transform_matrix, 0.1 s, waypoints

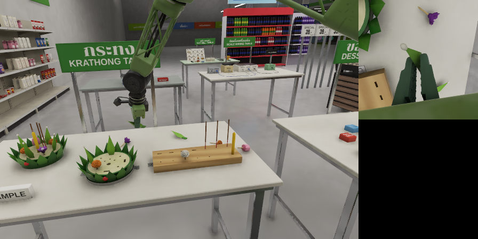R 1035 49 121, 31 -12 -94, 80 -51 33, 10. Base. Camera 327 597 490, 60 -71 -36, -77 -63 -3
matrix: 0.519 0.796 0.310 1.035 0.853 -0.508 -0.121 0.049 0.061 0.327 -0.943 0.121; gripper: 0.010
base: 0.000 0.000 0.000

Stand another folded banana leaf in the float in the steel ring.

matrix: 0.636 0.675 0.374 1.027 0.737 -0.675 -0.034 0.065 0.229 0.298 -0.927 0.127; gripper: 0.009
base: 0.000 0.000 -0.001
